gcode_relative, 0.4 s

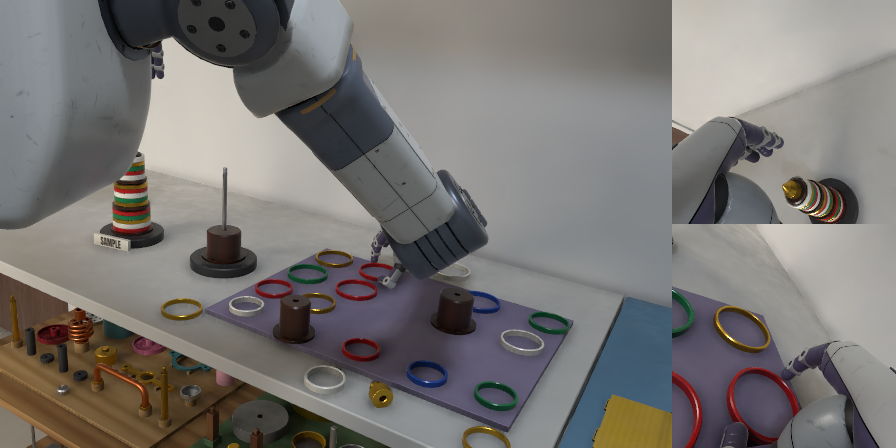R 669 -349 11, 20 19 -96, 82 51 27, 88, tips 51 11 103, 21 95 125, 4 132 119, -15 127 112, -33 115 95. L 641 110 337, 0 0 -100, -100 0 0, 96, tips 15 12 123, 21 -106 124, 4 -106 125, -13 -107 122, -28 -104 102. Base. Camera -427 -375 468, 94 11 -32, 14 -99 7

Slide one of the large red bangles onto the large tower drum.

T1 G91 G1 X0.3 Y0.3 Z-0.4 A0.0 B0.0 C0.0 S82.4
T1 M100 (index) 1.1 -11.3 1.2
